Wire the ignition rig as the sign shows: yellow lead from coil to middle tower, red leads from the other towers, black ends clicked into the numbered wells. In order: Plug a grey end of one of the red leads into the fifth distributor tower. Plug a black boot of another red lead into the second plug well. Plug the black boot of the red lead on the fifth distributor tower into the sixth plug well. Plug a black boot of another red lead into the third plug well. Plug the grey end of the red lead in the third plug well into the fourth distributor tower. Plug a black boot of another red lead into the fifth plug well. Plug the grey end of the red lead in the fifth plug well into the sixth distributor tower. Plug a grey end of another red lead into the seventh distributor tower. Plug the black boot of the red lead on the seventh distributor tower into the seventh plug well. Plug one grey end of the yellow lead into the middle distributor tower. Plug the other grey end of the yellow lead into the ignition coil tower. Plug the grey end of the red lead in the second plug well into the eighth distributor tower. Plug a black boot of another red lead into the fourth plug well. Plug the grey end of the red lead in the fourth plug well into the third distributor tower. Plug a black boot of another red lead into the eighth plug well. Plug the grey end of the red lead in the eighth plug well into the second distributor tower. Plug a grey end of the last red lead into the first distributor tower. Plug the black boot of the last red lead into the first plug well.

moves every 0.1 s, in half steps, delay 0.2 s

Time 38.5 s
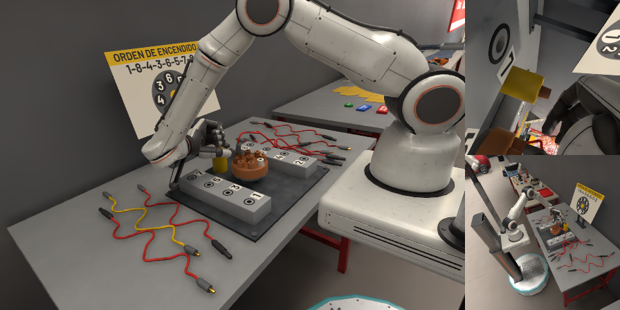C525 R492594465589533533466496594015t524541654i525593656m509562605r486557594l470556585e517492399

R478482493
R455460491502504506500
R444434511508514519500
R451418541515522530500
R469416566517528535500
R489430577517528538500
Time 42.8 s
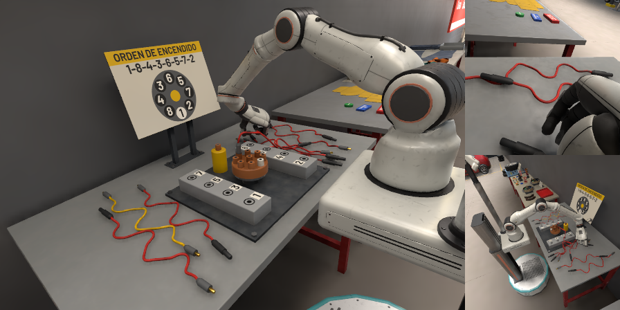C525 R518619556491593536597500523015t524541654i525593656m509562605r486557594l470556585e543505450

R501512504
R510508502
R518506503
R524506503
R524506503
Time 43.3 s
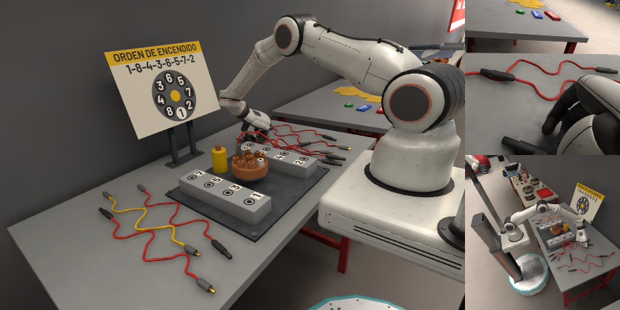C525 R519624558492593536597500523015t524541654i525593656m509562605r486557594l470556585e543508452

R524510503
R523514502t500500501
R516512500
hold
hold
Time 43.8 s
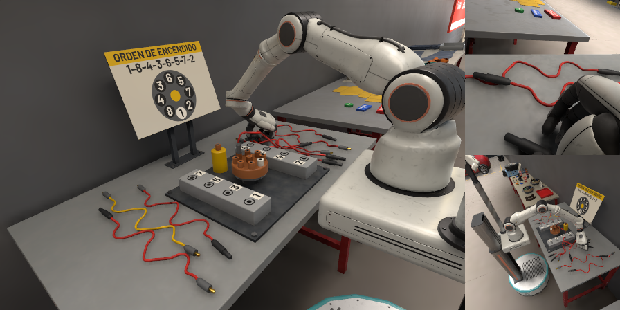C525 R525625559490593536597501523016t526540655i525593656m509562605r486557594l470556585e546507453

Rt498501500
hold
Rt498505499i500496500
R502506496i500495500
R502502496i500495500
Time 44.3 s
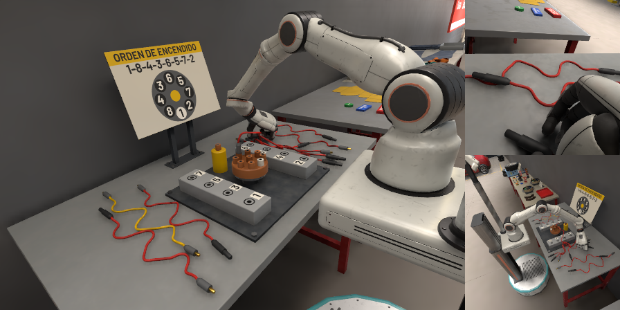C525 R525625559490593536597502523013t526543655i525591657m509562605r486557594l470556585e546507453

Rt499502500i501495500
Ri501495500
Rt500502500i500495500
Rt500503500i500495500
Rt500504500i501495500
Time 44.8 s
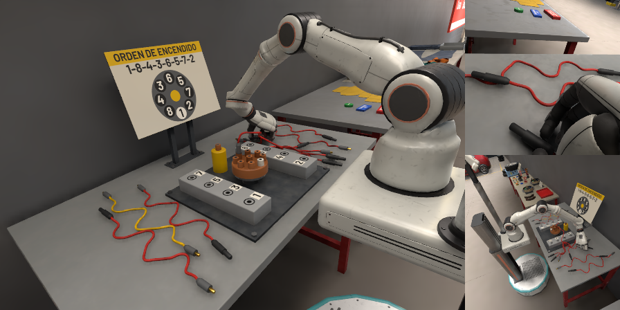C525 R525626559491593536597500523006t525546654i526584657m509562605r486557594l470556585e546507453

Rt500504500i501495500
Rt500502499i500497498r500500499
R502500499t501513494i502487492m500500497r500501496l500500497
R502502499t503523487i504478485m500500495r500500496l501500496
Rt504528485i506475483r500500496
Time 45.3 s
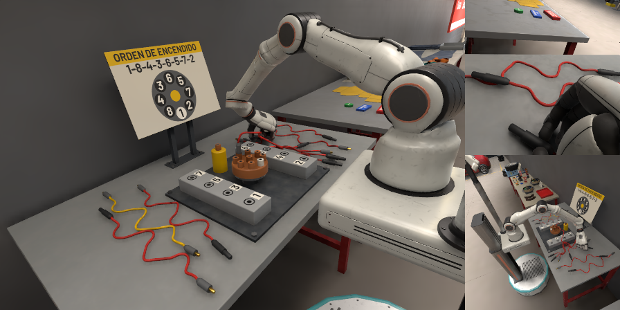C525 R525626559492593536597500523000t524549654i526580656m509562603r486557592l470556583e546507453

Rt505527485i505475483m500500495r500500496l501501496
R502502499t504525487i504475485m500500496r500500496
Rt504521489i504479488m500500496r500501496l501501497
Rt503517492i503483491m500500496r500501496l500501497
Rt504519491i503482489m500500496r500501496l500501497
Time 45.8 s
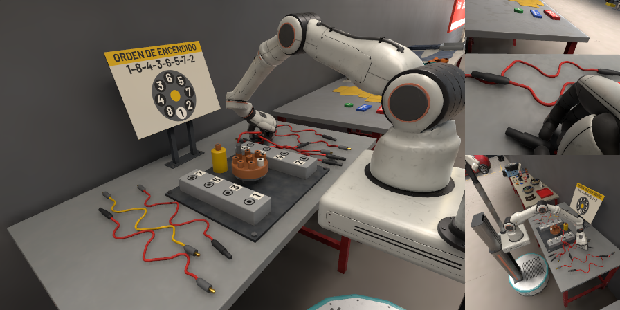C525 R525626559492593536597500523000t523550654i526580657m509562596r486558586l470557578e546508453

R500500497t504522489i504479487m500500496r500501496l500501497
Rt505525487i504477485m500500496r499501496l500501497
R502502499t505527485i503474483m500501497l500501497
Rt506528484i505473482m500502498r499502498
Rm500502498l500501499
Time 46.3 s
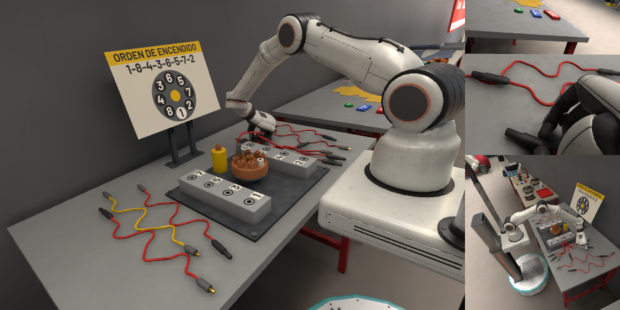C525 R525626559492593536597500523000t524550654i526580657m509562590r486559580l469559573e546508453

Rr500502499
hold
R502498499
R502494499
R504490499i506474482
R517490501t505524487i505478486m500500499r499501499l500500499
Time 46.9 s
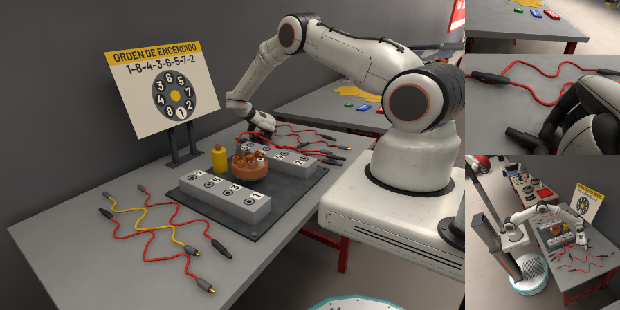C525 R525626559492593536597500523001t524550654i526579657m509564589r486561579l469560572e546507453

R527494504t504520489i504481488m500501497r499501497l500501498
R518498503t503516492i503485491
Rt503513494i502488493m500501499r500501499
Rm500500501r500501501l501499501
hold
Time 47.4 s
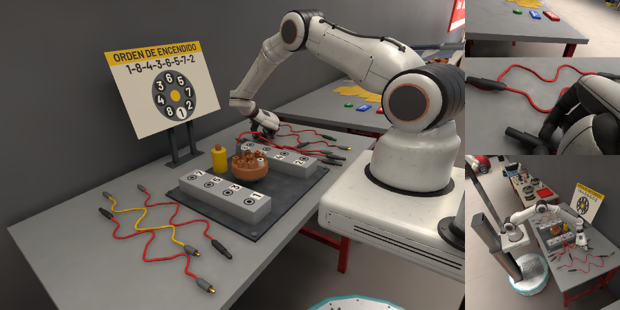C525 R528625560491593536597500523002t524550654i526580657m509565586r485561577l468561570e548506454

Rm500499502r500500501
Rt502508496i502492496m500500501
Rt500501499i500499499m500500499r500500499l500501500
Rt500499500i500501500
Rt500499500i500502500
Rt500498500i500502500
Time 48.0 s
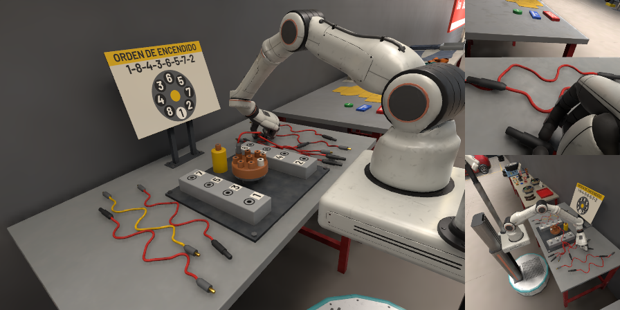C525 R528625560492593536597500523003t525549654i526580657m509565587r486562578l468560571e547506454

Rt500497500i500503500
Rt500492501i499509500m500498507r500498505l501497503
Rt499491500i498510499m500496510l502496508
Rt500495500m500499509r500497510l502496509
Rt500500499m500500509r500499505l501499505
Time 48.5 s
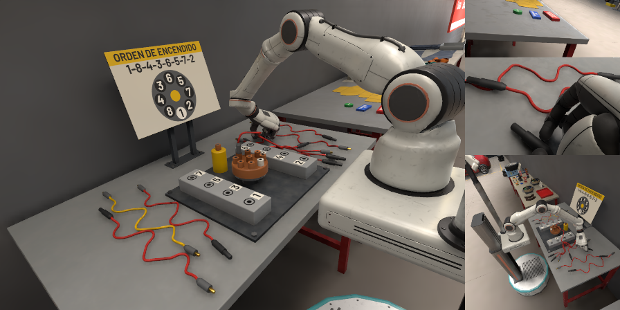C525 R528625560492593536597500523012t525543655i525587657m509563590r486560580l468559573e547506454

Ri500501500m500500509r500496506l500500502
Rt500501500r500498505l501500502
Rm500500503r500499506l501500502
Rm500500502r500500503l501500502
R502494499r500501502l500500503
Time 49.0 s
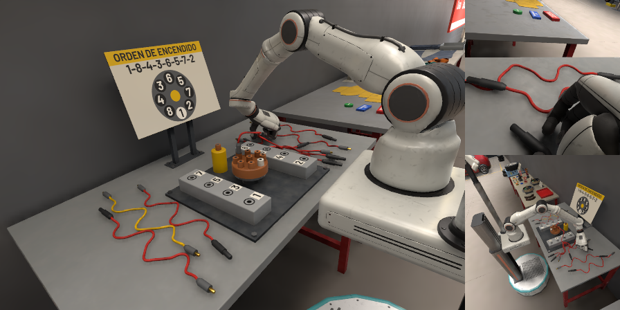C525 R528625560492593536597500523016t524540654i524593656m509561604r486556591l469556581e547506454

R502488499
R502484499
Rl501499501
hold
hold
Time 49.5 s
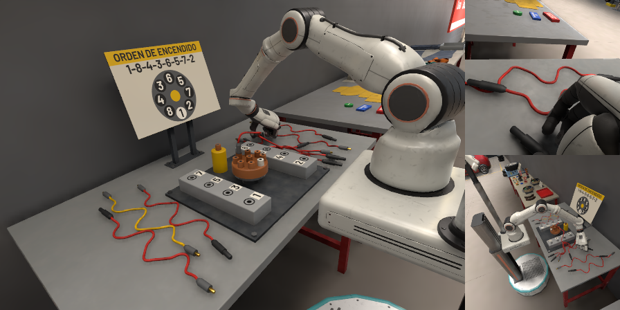C525 R528623560492593536597500523016t524540655i524593656m509561605r486557594l469556584e548504453

hold
R499498493506508500500
R498500488514518501500
R495500488517522501500
R495502488517522501500
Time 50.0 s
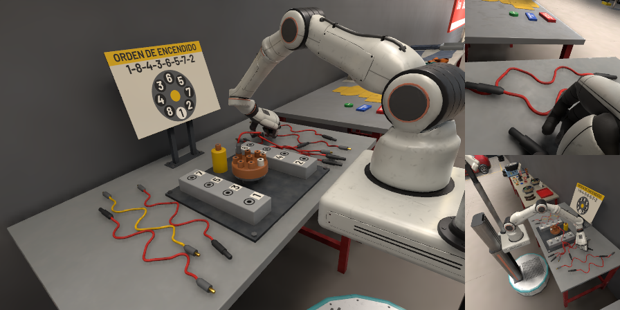C525 R528623559494590543599499514016t524540655i524593656m509561605r486557594l470555585e546505453

R495500488517522501500
R498502488514520501500
R499512498508512501500
R501520510
R503520510
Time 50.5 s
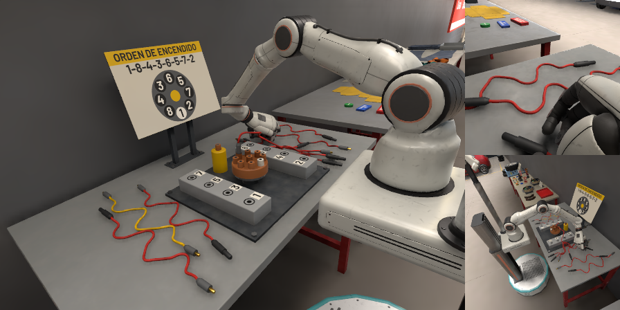C525 R527624558501584554600500498016t524540655i524593656m509561605r486557594l470555585e542510452

R501510507
hold
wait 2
Rt500504501i500496501
hold
R502502499i501496500
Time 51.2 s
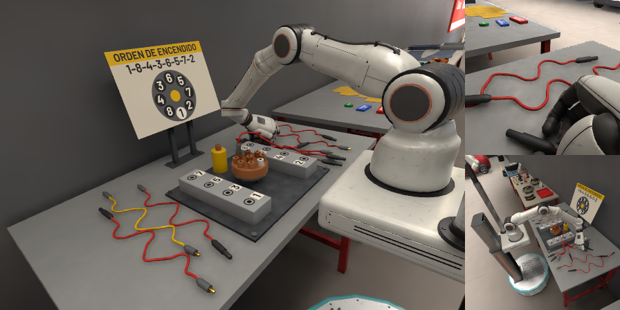C525 R528626560501584554600500498015t525541654i525593656m509561605r486557594l470555585e542514453

Rt499503500i500495500
R503500497i500495500
R503500497t499502500i500495500
Rt499503500i500495500
Rt500503500i501495500
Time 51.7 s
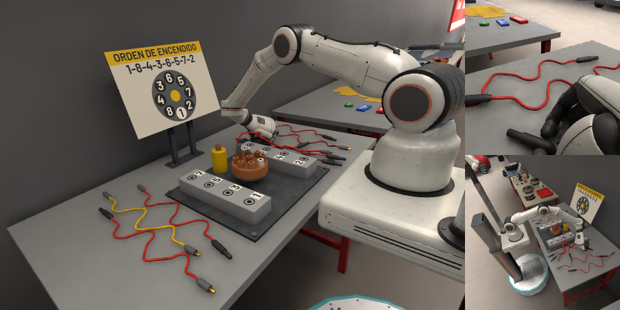C525 R527626560501584554600500498006t525546655i525585657m509561605r486557594l470555585e542514453

Rt499500500i501495500
Rt501509496i502491495m500501498r500500498l500500498
Rt502520490i504482488m500500496r500500496l501500496
Rt503529484i505475482m500499495r500500496
Rt502523488i501479487m500500495r500500496l501501496
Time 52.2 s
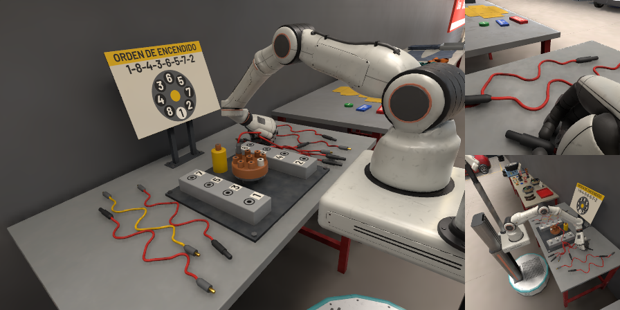C525 R528627560501585553600500498001t525549654i529580656m509562603r486557592l470555583e542514454

Rt504523489i497480489m500500495r500500496l501501496
Rt505525487i502478487m500500496r500500496
Rt506528485i504475484m500500496r500501496l500501497
R502502499m500500496r500501496l500501497
R500486497i505475484m500500496r500501496l500501497
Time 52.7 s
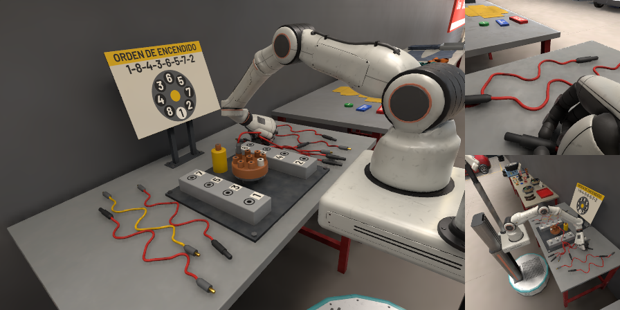C525 R527626560501585553600500498000t523550654i527580655m509561596r486557586l470556578e542514453

R500458494m500500496r499501496l500501497
R493426482494492492500
R482408463486482480500t506525487i505478487m500502498r499502498l500501498
R473406450480476473500t506528485i505475485m500502498l500501499
R472410440477474467500r500502499
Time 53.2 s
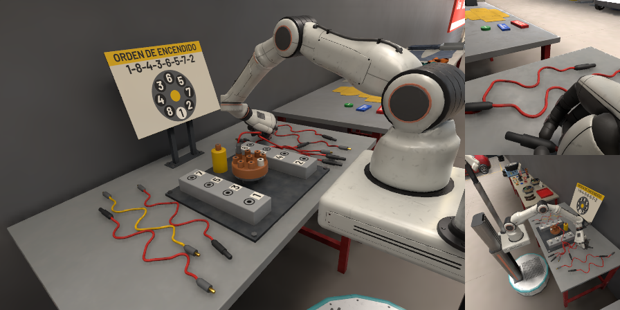C525 R526613556503587549600493505000t524550654i526580655m509562590r486558581l469558573e543503449

R475418437476472465500m500501499r500502499
R478424434476472465500i505475483
R484428435475472464500
R491436434476472465500
R500440435476472465500
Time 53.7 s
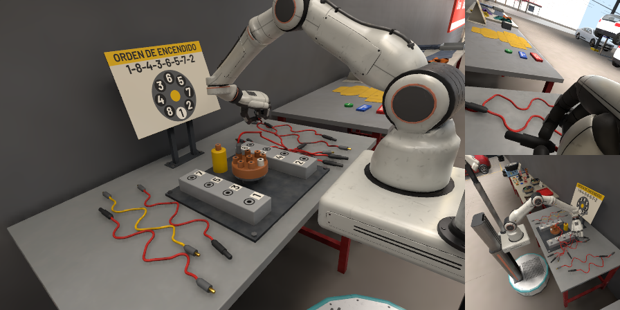C525 R520593539519592534590470532001t524550654i526580656m509564589r486561580l469559572e541488437

R507442434475472464500
R514448433473474465500
R523456431473474465500
R531462432474474467500
R537468432474474467500
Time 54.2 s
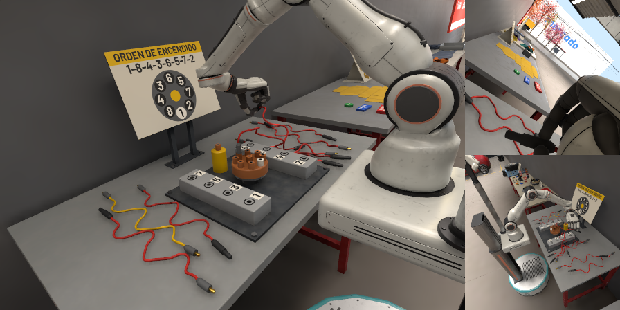C525 R523577521541589520564456563001t524550654i526580656m509564589r486561580l469559572e544475425

R541474431472474466500
R547482429472474466500
R550494426473474468500
R552508425471474469500
R549522424470474468500
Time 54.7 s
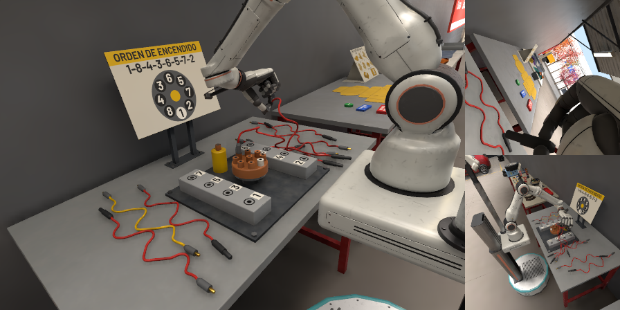C525 R536570499565574514526461588001t524550654i526580656m509564589r486561580l469559572e552463413

R547536423470474468500
R545554423471474469500t506526486i505476485
R542568425473476471500t505522488i504480488m500500499r499501499l500501499
R541572437476480475500t505524487i504479487
R539566454484486485500t505527486i505476485
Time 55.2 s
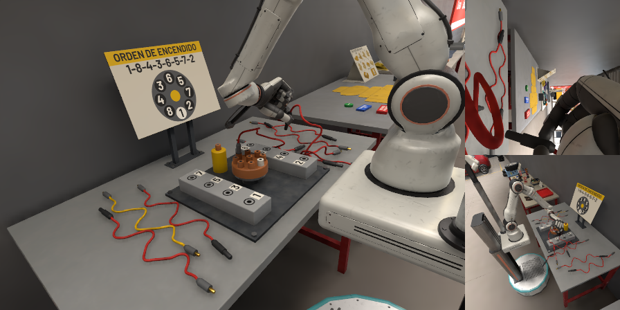C525 R550581478582555516492483598001t525550654i526580656m509564589r486561579l469560572e553461406

R534552472491492492500t505528485i506475484m500500501l501499500
R525536486i505475483
R516520494
R509508498
Rt504526486i505476485
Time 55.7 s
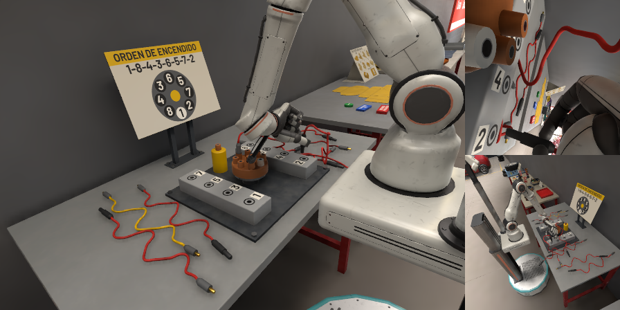C525 R557593471585549519483492598001t526550654i526580656m509564589r485561579l469560572e546465408

Rt504522489i505480488m500501498r500501499l500501499
Rt503518491i503483490m500501497r500502497l500501498
Rt503514494i503487493
Rt502512495i502489494m500500499r500500499l501500500
R503498500m500499501r500500501l501499501
